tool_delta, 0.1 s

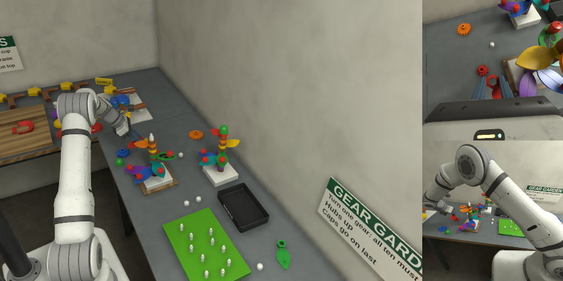R -283 898 1123, 56 81 16, 28 0 -96, 28. Base. Camera 1037, 3 62 78, 100 -4 0

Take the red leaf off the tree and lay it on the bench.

R462484544498500502473 B500500500
